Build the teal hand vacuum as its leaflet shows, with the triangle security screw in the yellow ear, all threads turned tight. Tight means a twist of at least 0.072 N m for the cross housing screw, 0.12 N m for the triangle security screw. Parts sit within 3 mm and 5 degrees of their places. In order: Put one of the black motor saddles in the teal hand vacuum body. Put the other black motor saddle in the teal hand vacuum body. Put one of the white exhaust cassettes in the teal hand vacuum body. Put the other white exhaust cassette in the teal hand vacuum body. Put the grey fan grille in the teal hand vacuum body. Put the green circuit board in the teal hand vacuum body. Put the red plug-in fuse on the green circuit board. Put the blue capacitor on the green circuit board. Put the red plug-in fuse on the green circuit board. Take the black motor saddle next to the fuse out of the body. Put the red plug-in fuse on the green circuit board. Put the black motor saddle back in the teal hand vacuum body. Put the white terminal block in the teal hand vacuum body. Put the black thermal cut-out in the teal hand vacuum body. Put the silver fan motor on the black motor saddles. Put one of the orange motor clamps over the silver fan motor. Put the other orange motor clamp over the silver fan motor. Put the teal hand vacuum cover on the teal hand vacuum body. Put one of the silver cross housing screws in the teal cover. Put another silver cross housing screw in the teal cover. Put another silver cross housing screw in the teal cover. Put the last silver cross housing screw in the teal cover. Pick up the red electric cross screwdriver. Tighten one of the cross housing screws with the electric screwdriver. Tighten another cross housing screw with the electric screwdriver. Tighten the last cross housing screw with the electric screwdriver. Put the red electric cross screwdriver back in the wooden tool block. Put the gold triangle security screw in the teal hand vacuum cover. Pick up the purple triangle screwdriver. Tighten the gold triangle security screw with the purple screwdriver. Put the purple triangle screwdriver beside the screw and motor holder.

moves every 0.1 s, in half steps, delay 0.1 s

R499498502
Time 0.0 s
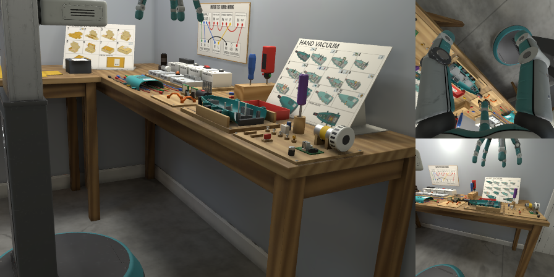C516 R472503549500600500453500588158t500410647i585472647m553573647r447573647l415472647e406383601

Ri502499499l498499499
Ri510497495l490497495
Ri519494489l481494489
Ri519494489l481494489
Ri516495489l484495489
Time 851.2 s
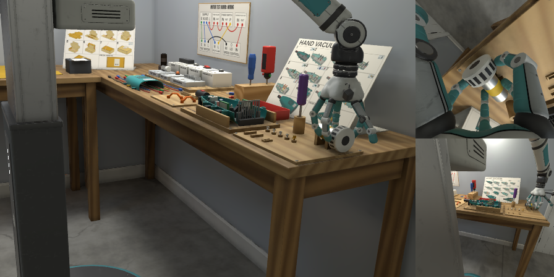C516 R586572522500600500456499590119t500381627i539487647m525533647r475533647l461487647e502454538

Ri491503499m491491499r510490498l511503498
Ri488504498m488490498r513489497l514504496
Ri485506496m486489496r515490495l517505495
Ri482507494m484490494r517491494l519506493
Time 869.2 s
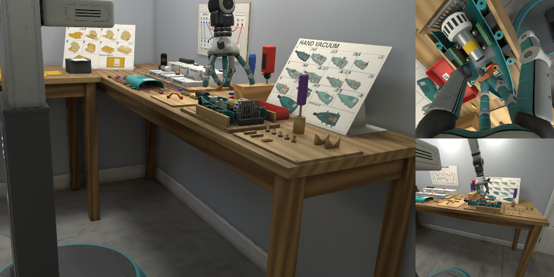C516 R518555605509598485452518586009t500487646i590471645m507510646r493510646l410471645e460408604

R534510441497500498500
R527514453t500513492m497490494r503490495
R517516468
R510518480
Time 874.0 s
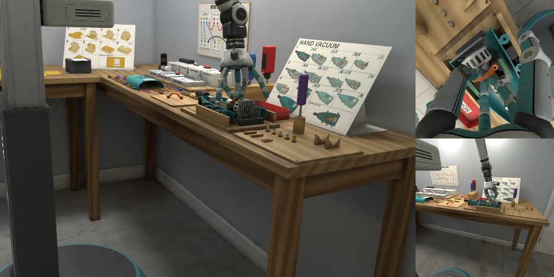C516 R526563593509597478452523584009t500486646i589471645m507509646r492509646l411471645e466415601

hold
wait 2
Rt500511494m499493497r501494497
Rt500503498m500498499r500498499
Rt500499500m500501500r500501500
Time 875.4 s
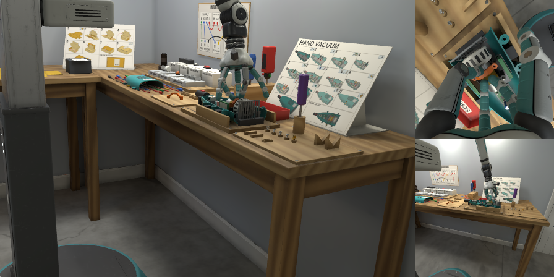C516 R526563593509597478452523584016t500483645i589471645m510512646r490512645l411471645e466415601

R499490497502500501500m499500500
R499482497505500503500i523493484m499500500r500502501l477493485
R500484496513500506500t500507497i520494487m496495497r505495497l480494488
R500490493519502507500t500514492i511497493m492490493r508490493l489497493
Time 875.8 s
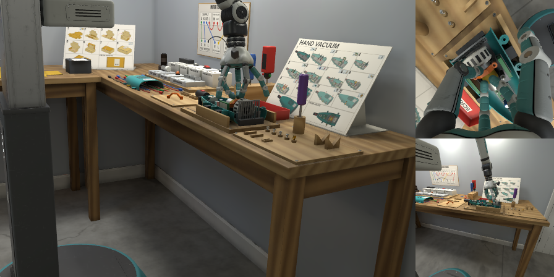C516 R526561593508598481451520585018t500482645i599468640m510513646r489514646l401468640e465414599

R502492492521500508500t500499500i509497493m500501500r501499500l492497493
R501492494521500508500t500494504m504505503r497505503
R500494496516500508500
R500496496511500505500t500496503
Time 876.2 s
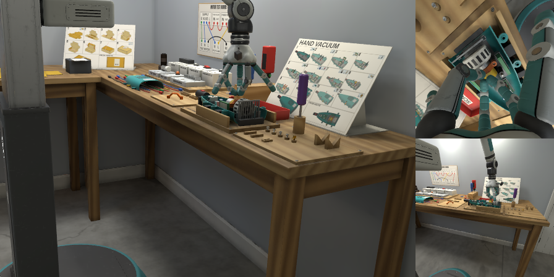C516 R526559592502600496451504587014t500484645i612464630m509512645r491512645l389464631e466414594

R499496497506500501500m501502501l499500499
hold
hold
hold
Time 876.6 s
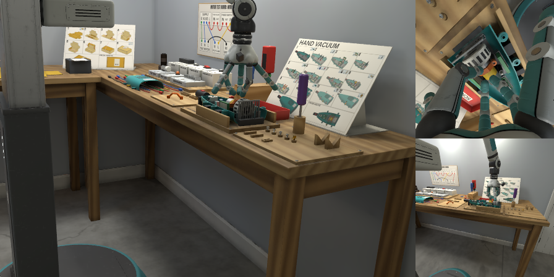C516 R527559591500600500451500587020t500482647i613463629m511514646r490515647l387463629e466414592

hold
Rt500510500i502499497m493491499r506491499l501500500
hold
Ri503499497m495493500r505493500
Ri505499495
Ri505499495
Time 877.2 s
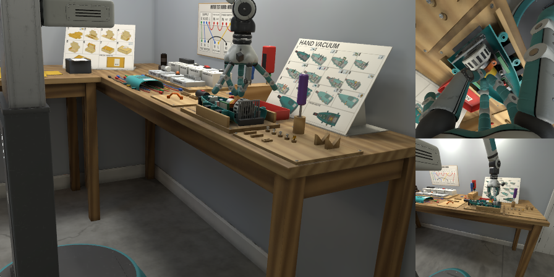C516 R527559591500600500451500587003t500492647i612463630m507507647r493508647l389464630e466414592

Ri502499497r502499499
hold
Ri502499498
Ri504499496
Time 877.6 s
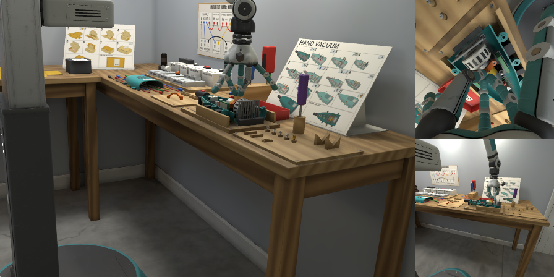C516 R527559591500600500451500587003t500492647i613463629m507507647r493507647l389463629e466414592

Ri504499496
Ri501500499
hold
R498500499i499500500
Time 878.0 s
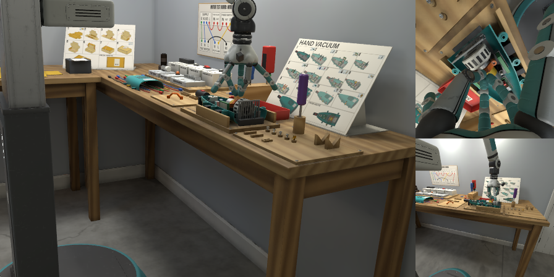C516 R527559591500600500451500587002t500492647i615463627m507507647r493507647l389463629e466414592

R498504499
R498508499i502499498
R497510501i504499496
R497510501
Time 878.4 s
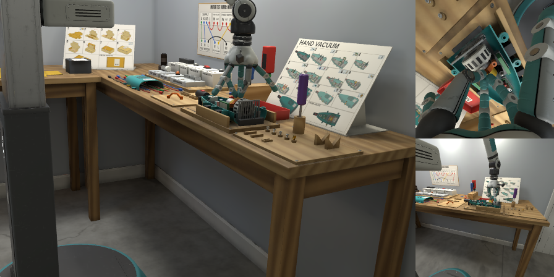C516 R527561591500600500451500587002t500492647i614463628m507507647r493507647l389463629e467415592

R498508499i502500498
R497510498m497500499
R497514498m495500499r503500500
R497518498m493500499r505500500
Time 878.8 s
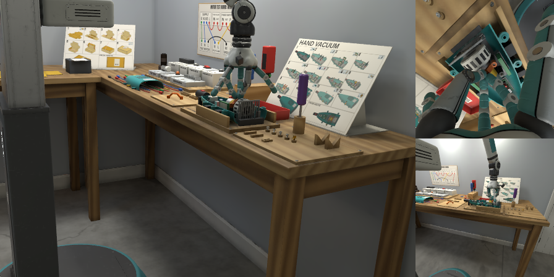C516 R526562592500600500451500587001t500492647i614463628m506506646r493506646l389463629e467416593

R496524495m492501499r507501500
R496530495m490503500r509503500
Rm490504500r511504500
Rm489507500r512506500
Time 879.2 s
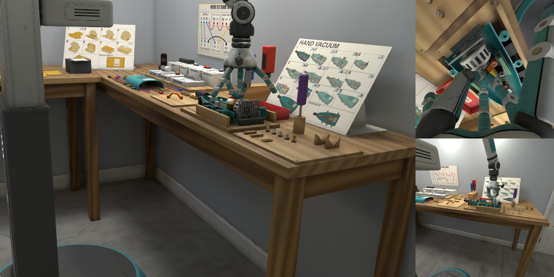C516 R526562592501600500451500587000t500491647i614463628m505504646r494505647l389463629e468416593

hold
hold
hold
R496520495i502499497m499501500r501501500
R496508495i501500499m501500500r499500500
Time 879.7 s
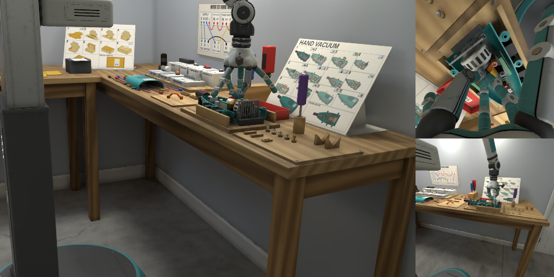C516 R527561592501600500451500587000t500491647i614463628m506505647r494506647l389463629e467416592

R498498496t500499500i501500500
R497488498i501500499m501500500r499500500
R493474507500502500500t500498500m501502500r499502500
R483466520500504500500t500495500i500499500m502505500r498505500l499500500
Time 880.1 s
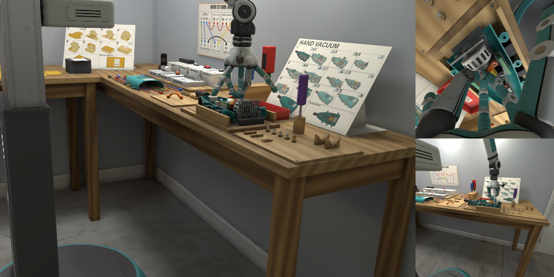C516 R526559592500600500452500587003t500490647i614463628m508505647r493506647l389463629e466414593

R470470540500508500500t500492499i499500501m503508499r497508499
R458480561500512500500t500490500m504509500r496509500
R447486578500514500500m504508500r496508500
R441490588500518500500t500496500r497505500
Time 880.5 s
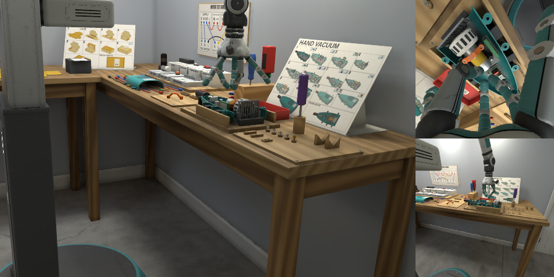C516 R518554605500600500459500591021t500481647i613463629m511514647r489514647l387463629e460407599

R434494596502522501500m501503500
R432498599502524501500
R434502600500524500500
R434504600500526500500
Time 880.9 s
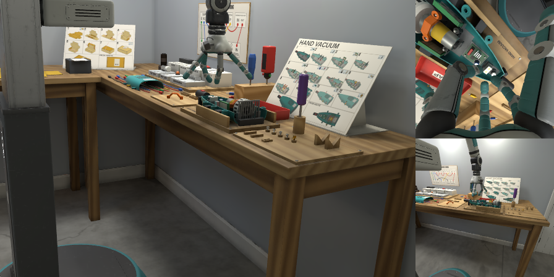C516 R504554626500600499475501597025t500480646i613463629m512517647r488516647l387463629e454403612

R433504597502528501500
R433506597502528501500
R433508597502526501500
R435510598502526501500
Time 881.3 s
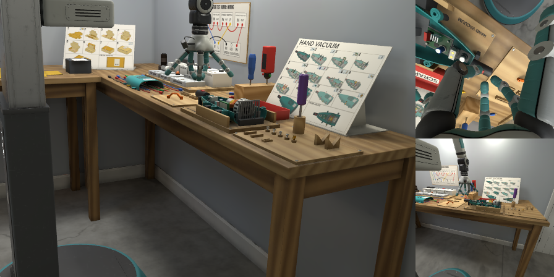C516 R489556648500600499496501600025t500480646i613463629m512517647r488516647l387463629e448403624

R437514595502524501500
R441516588503520499500
R447516578503518499500
R454516568502516501500
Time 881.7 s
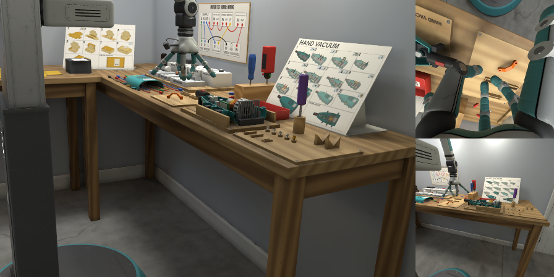C516 R476559668501600499512501599025t500480646i613463629m512517647r488516647l387463629e442405637

R462516554502512501500
R471518543502508501500
R479520530502506501500
R487518518
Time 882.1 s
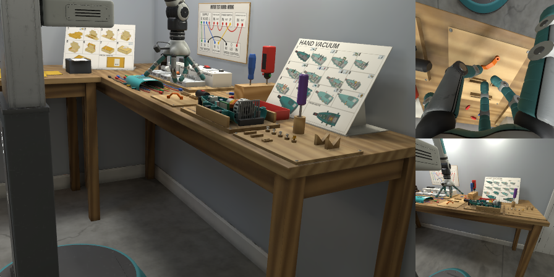C516 R470563679500600499519501598025t500480646i613463629m512517647r488516647l387463629e440409644

R493510507
hold
hold
hold
hold
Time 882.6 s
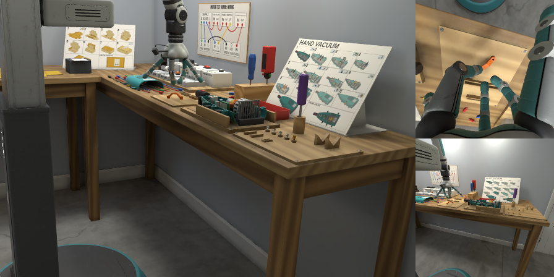C516 R469565680500600500519500598025t500480646i613463629m512517647r488516647l387463629e440411645

R499514497
R499532497
R498540499
R498538499
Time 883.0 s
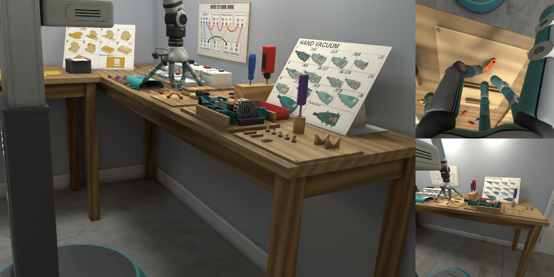C516 R469571680500600500519500598025t500480646i613463629m512517647r488516647l387463629e442415648

R499532497
R499522497
R499512497
hold
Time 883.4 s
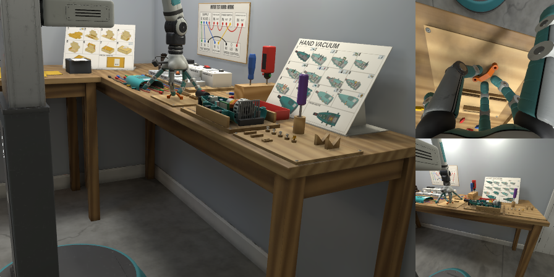C516 R469576680500600500519500598025t500480646i613463629m512517647r488516647l387463629e444419650

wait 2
Rt500503500m498497500r502497500
Rt500505500m497496500r503496500
Rm497496500
Rt500505500m497495500r503496500
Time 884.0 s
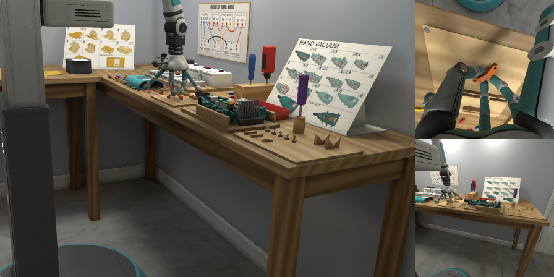C516 R469576680500600500519500598018t500484646i613463629m510514647r490514647l387463629e444419650

Rt500505500m497495500r503496500
Rt500505500m497495500r503496500
Rt500501499m499499499r501499499
Rt500505497i498501502m497496497r503496497l501501501
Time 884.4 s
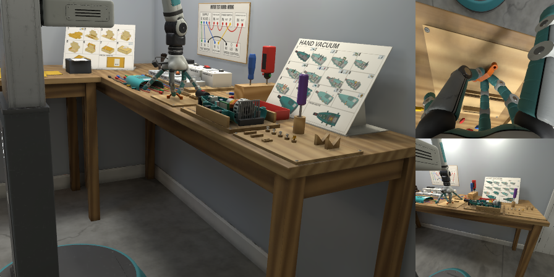C516 R469576680500600500519500598012t500486648i613463629m508511648r492511648l387463629e444419650

Rt500510493i495502504m494492494r505492494l506502505
Rt500514492i494502505m493490493r507490493
R499488497i494502505r506491494l506502505
R500468496t500512493i494502505l506502505
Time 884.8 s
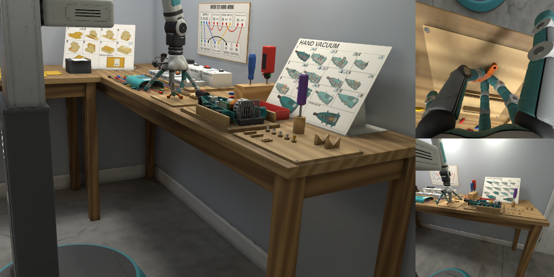C516 R469576680500600500519500598009t500488646i608465634m507511646r493511646l393465634e443419650

R507452485500496500500i494502505m495490494l506502505
R520446468500492500500i494502504l506502504
R533448447500488500500i494502504l506502504
R546452430500484500500i493502504l507502504
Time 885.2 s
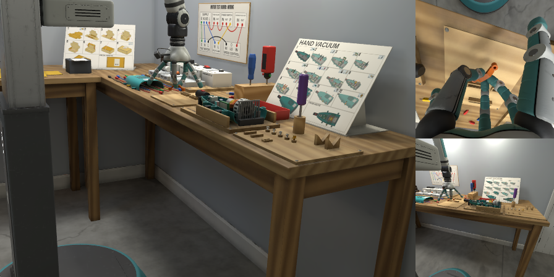C516 R473565674500600500514500599009t500487646i600468639m507510646r493511646l400468639e443410642

R555460414500480500500i493502504l507502504
R560466406500478500500i493502504r505490495l507502504
R563472402500476500500i493502504l507502504
R561480401498474499500
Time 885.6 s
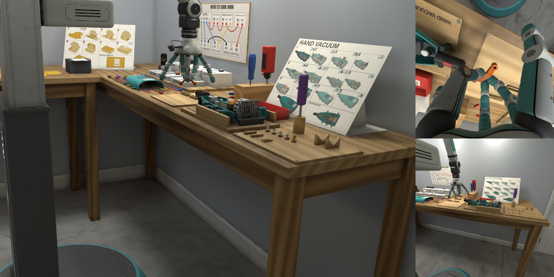C516 R486558654500600501497499600009t500487646i593470643m507510646r493510646l407470643e447404628

R561484401498472499500
R564486401498472499500
R566490400498472499500
R564494401500472500500i499500500m496489494r504490494
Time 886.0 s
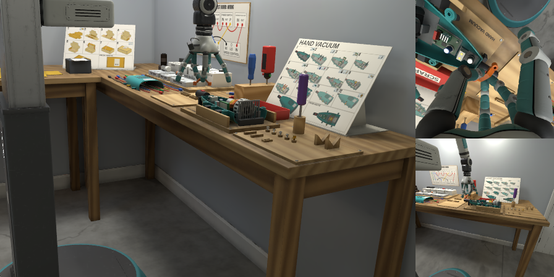C516 R500555633500600500477500597009t500487646i590471645m507510646r493510647l410471645e453404615

R562496404500474500500
R558500406498478499500
R552504415498482499500
R548506426498484499500
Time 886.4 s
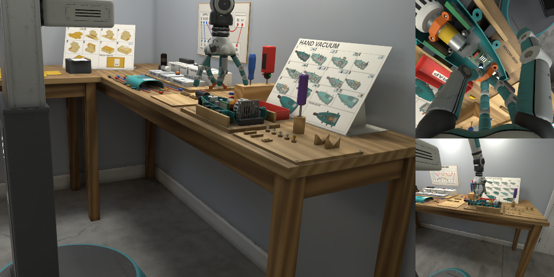C516 R513555613499600501460499592009t500487646i589471645m507510646r493510646l410471645e459407604

R541510438498486499500
R533512447498490499500
R522514460498494499500
R516516474501496498500
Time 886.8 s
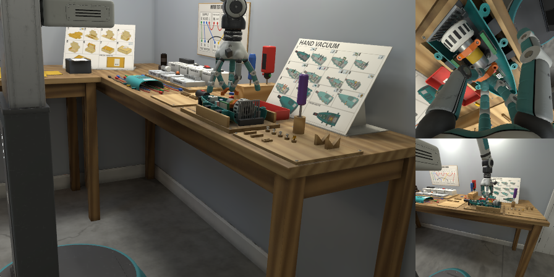C516 R521558601499600500453500588009t500487646i589471645m507510646r493510646l410471645e464411598

R508514486501496498500
R501506494
R498500499498500499500
hold
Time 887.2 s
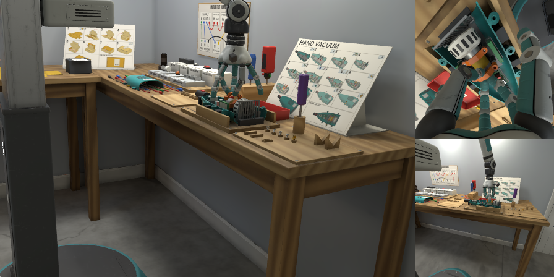C516 R522560599500600500452500587009t500487646i589471645m507510646r493510646l410471645e465413597

hold
R496502502
R495506504500502500500
R495506504
